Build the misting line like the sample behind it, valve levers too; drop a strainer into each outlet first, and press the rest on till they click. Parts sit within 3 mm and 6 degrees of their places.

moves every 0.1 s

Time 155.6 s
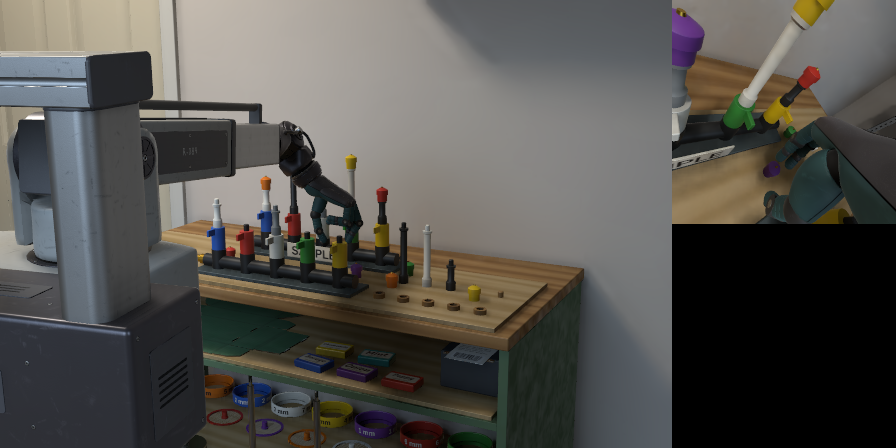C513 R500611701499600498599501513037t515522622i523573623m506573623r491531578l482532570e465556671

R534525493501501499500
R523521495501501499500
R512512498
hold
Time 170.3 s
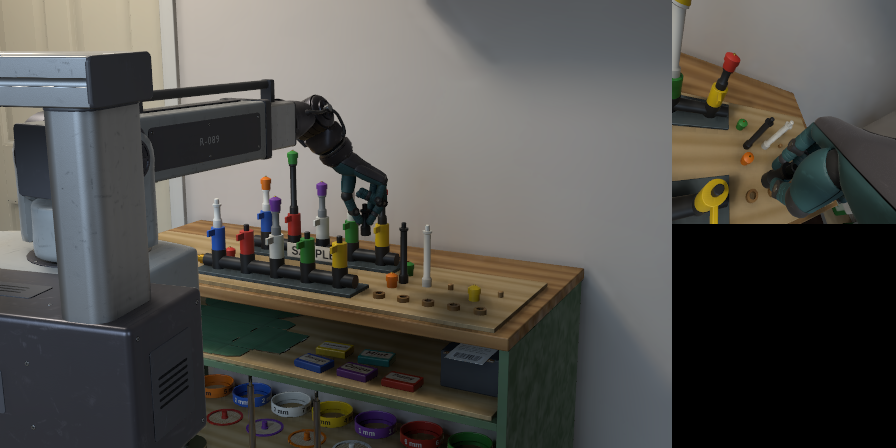C513 R510591669501600500593499538005t515537621i524559622m505555622r492529564l483531557e474541633

R468500521
R480506518
R491505511500500500500
R498502504t501512495i499494498m501494497
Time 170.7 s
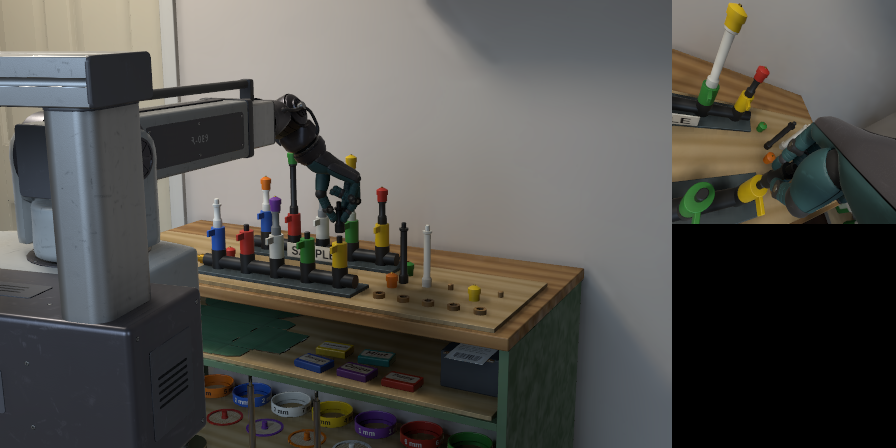C513 R500592676501600500593499538005t515537621i524559622m505555622r492529564l483531557e466542639

R500500501t500509497i499495499m501496498
R501500501500500501500
hold
Rt500512496i499494498m499493498
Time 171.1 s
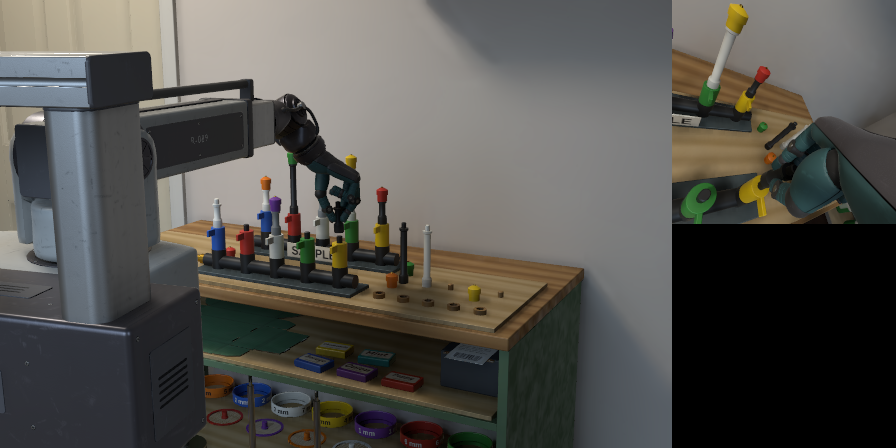C513 R500592676501600500593499538006t515536622i524558622m506555623r492529564l483531557e466541639

hold
hold
hold
R501500500
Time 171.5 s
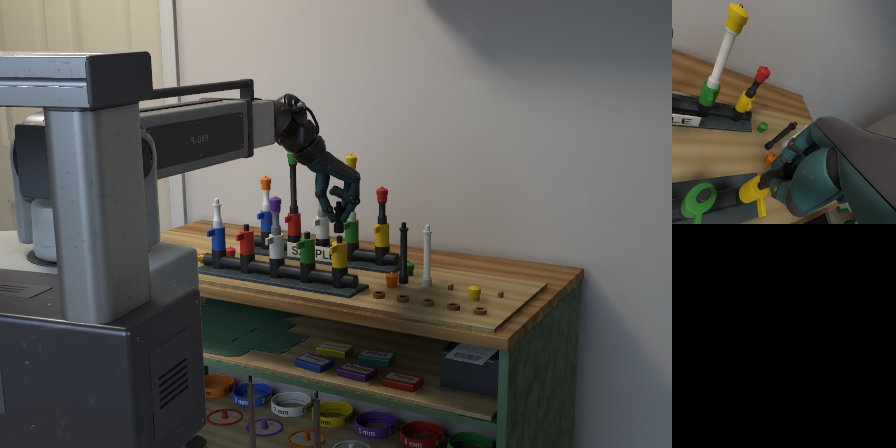C513 R500592676501600500593499538005t515537622i524559622m506555623r492529564l483531557e466541639

hold
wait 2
R501502500496500500500
R501503500493500499500
R501502501495500499500
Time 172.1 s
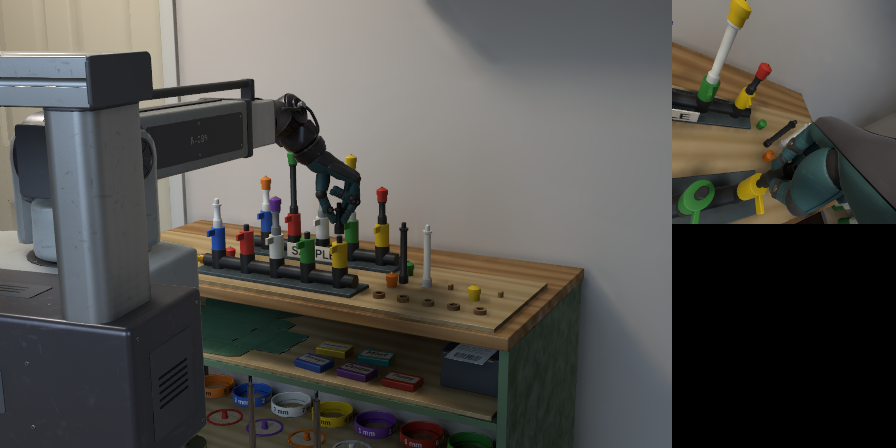C513 R500592676502600495593500538005t515537622i524559622m506555623r492529564l483531557e466542641

R501503500
R501508500
R501512500
R501514501
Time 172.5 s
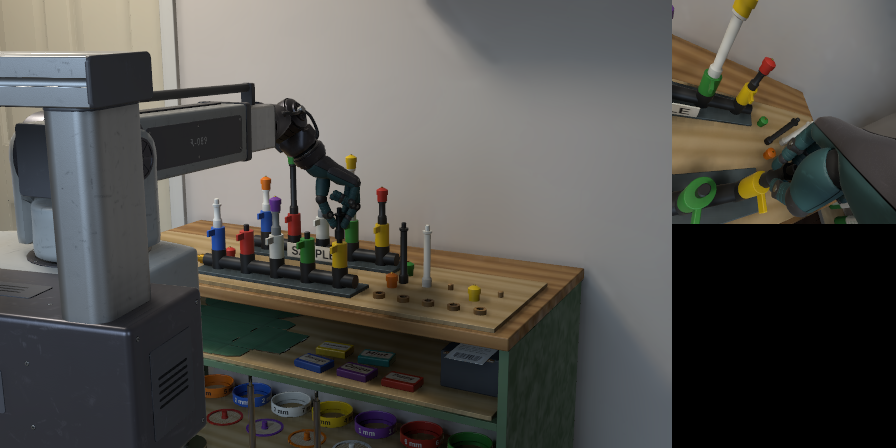C513 R500595676502600494593501538005t515537622i524559622m506555623r492529564l483531557e466544642

R501515500
R501515500
R500518501t502513495i498493498
R500516502t503516494m500493497
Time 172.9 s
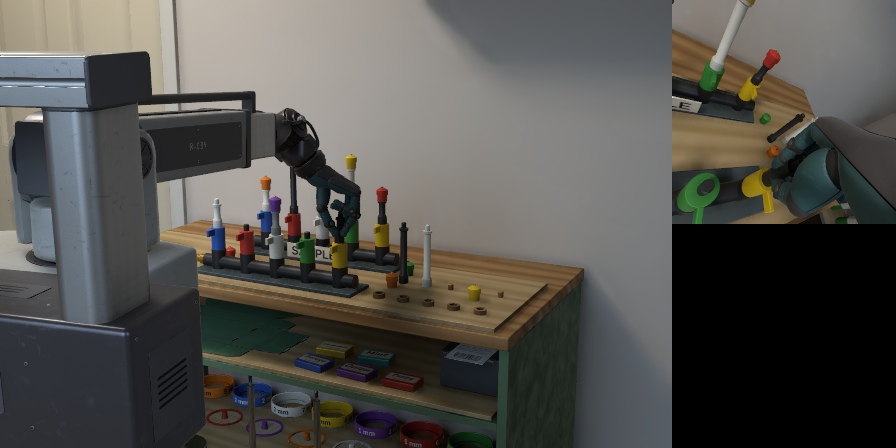C513 R500599676503600494593500538003t512538621i524559622m505552622r492529564l483531557e466548642

R500512501t504513496i498495499m500495498
Rt503506498i499497499m501498499r499501500l501500503
Rr499501502l500500505
R500511501t502505499i499497500m500499500l500500502
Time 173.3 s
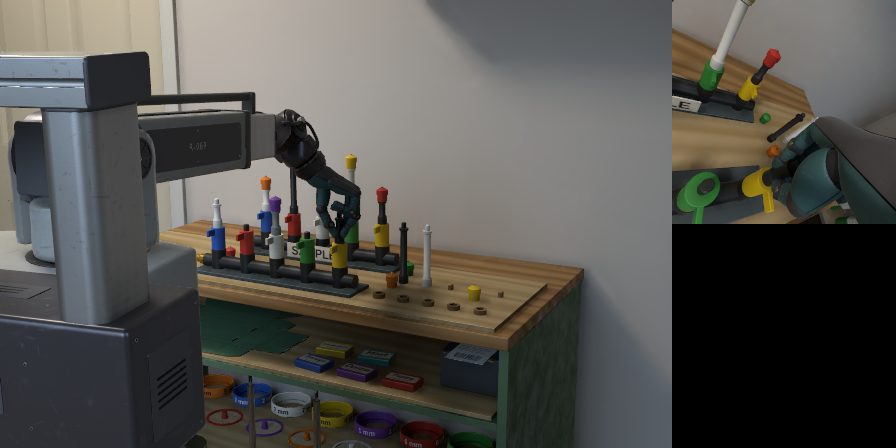C513 R500600676503600494593500538004t513537621i524560622m506551622r492529566l483531558e466548642

R500507502t501502500i500499500r500500499l500500499
R499502502t500501500i499500500m500501500
R500499501t500501500i500501500l501500498
R500498501t500500499i500501500m500502500
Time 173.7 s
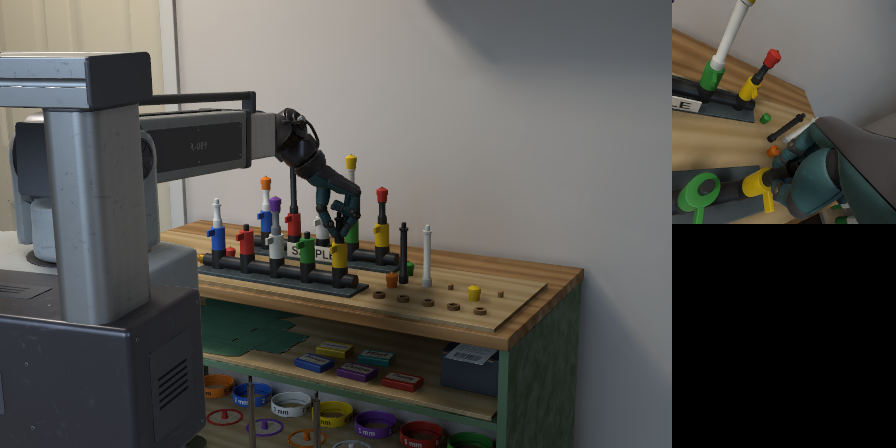C513 R500599676502600494593500538006t512536621i524561623m506552622r492529566l483531557e466547642

R500497501t500499500i500502500m500502500
R500496501t500497500i500504500m499504500
R500493501t501493500i500507500m500510500r500500502l500500503
R501488501t502490500i500510500m500517500r500500507l500500508
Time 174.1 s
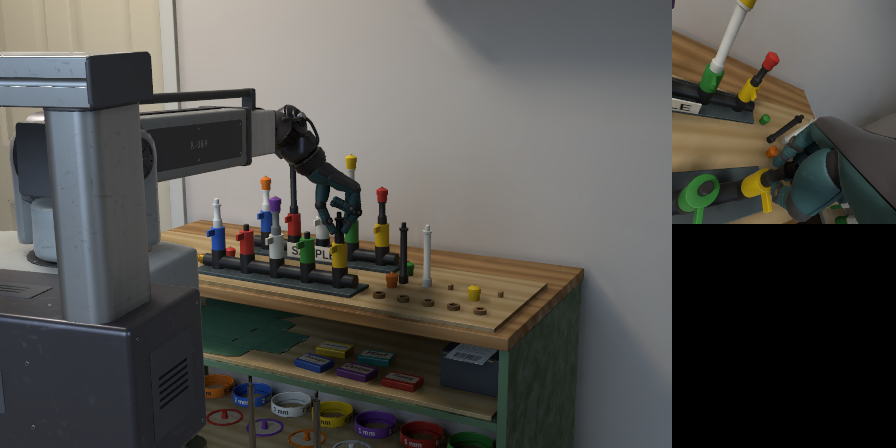C513 R500597676502600494593501538014t512533621i524565623m505558622r492529566l483531557e466545642

R501475501m501513500r499501506l500500506
R504465501i500504500m501507500r499501505l500501509
R519471502t501499501i500500501m501501501r499502504
R536484504501500501500i500498501r500501503l500501505
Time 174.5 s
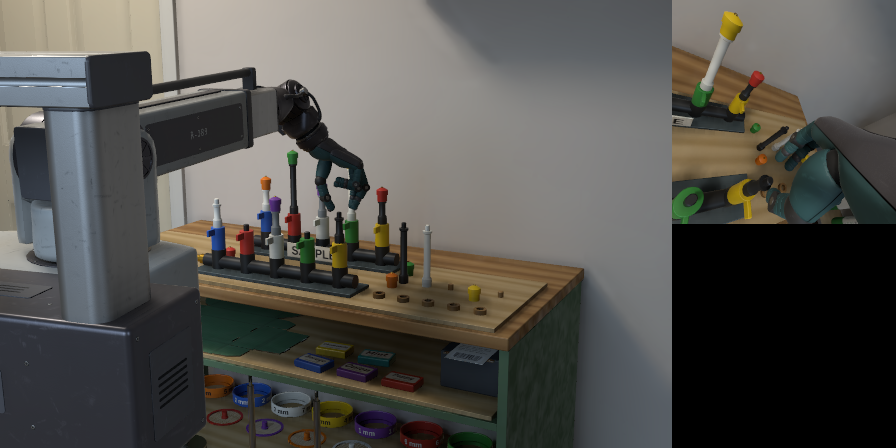C513 R503585676502600494593501538031t514525621i524572623m506570622r491531574l483531566e469536643

R545496506502500501500i500498500r500501503l500502504
R548503506502500500500l500501502
R549508505502500499500l500501502
R548510505503500499500l500500502
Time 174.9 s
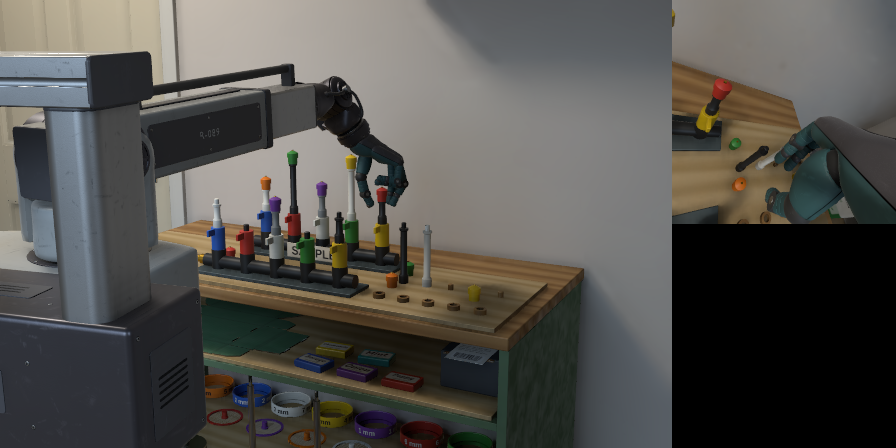C513 R523585679501600496593501538030t515525622i524570623m506570623r491532578l482532569e487536645

R547513505503500500500
R544515505502500500500
R534516504
R522516502501500499500
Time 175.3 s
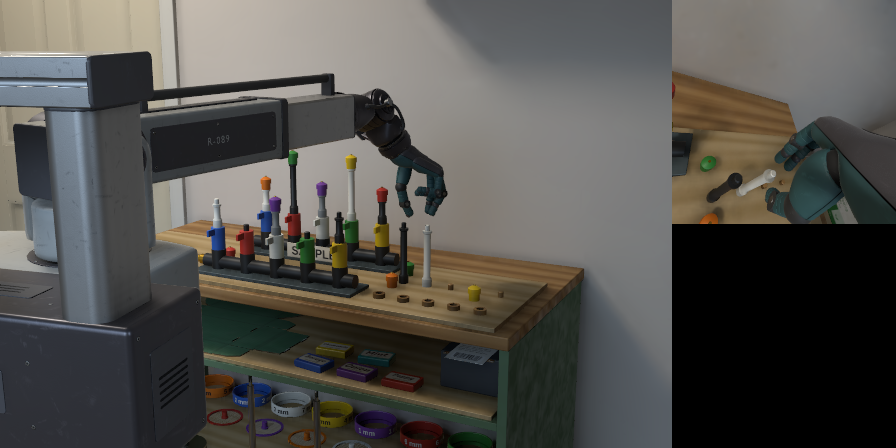C513 R541591682500600499593500538030t515525622i524570623m506570623r491532578l482532570e503541648

R510510501
R503503501
hold
hold
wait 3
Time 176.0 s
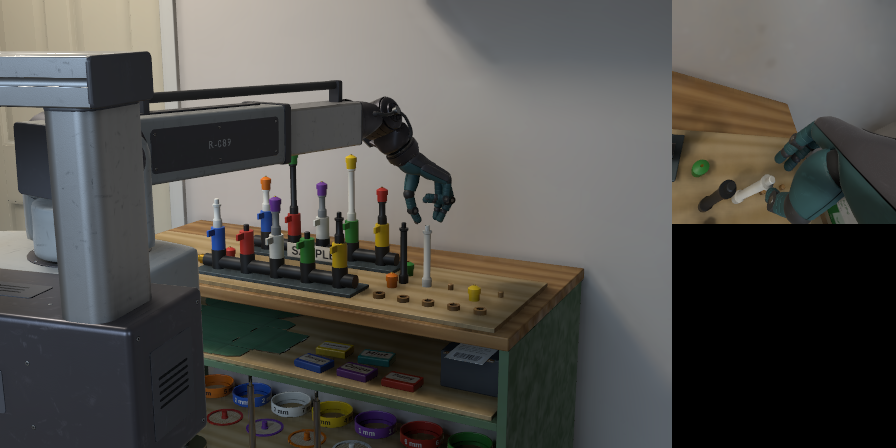C513 R544594682501600500593499538030t515525622i524570623m506570623r491532578l482532570e505543648

hold
R499500500
hold
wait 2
R501516501t500504500i500496500m500496500
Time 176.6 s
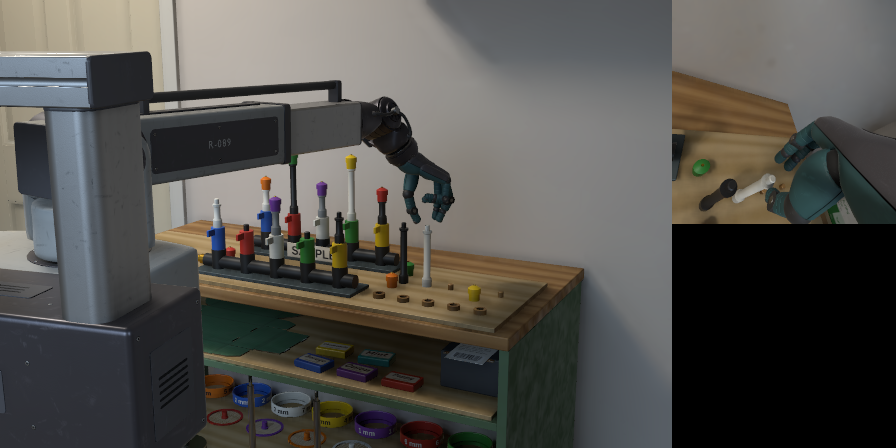C513 R544594682501600500593499538030t515525622i524570623m506570623r491532578l482532570e505543648

R501532501t500506500i500494500m500494500
R500542501500500501500i500494500m500494500
R500544500t500505500i500494500m500494500
R500538500t500505500i500494499m500494500
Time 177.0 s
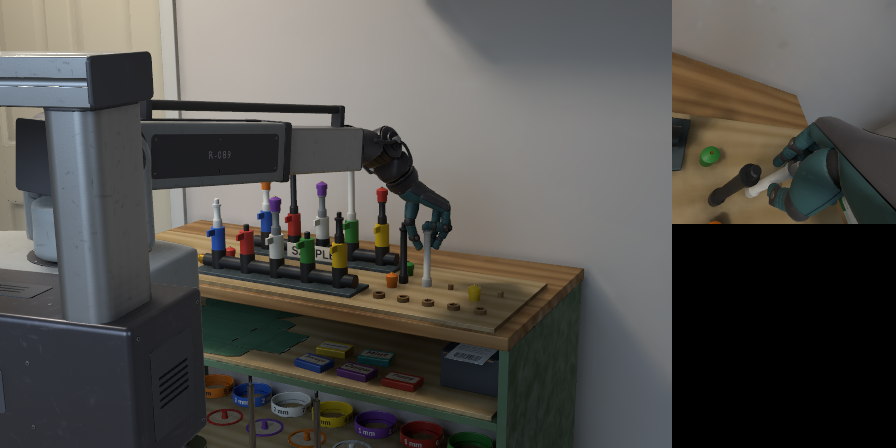C513 R544610682500600500593500538017t515531622i524564623m506563623r491532578l482532570e505557648

R500528500t500505500i500495499m500494500
R500515501t500505500i500496499m500495500
Rt500504500i500499500
Rt501504499i499502501m500498499
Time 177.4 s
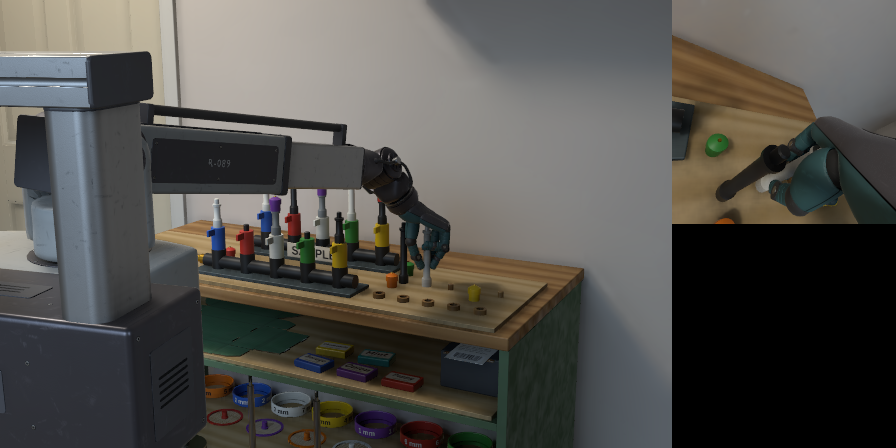C513 R544618682500600500593500538008t515535623i524559622m506558624r491532578l482532570e505563648

R500500500t502511495i499499500m499495497r500499497l501500498
Rt502513494i499496499m499493496r500499496l502499496
Rt501510496i499496499m500494497r500499496
Rt500510496i499495499r500499496l502499496
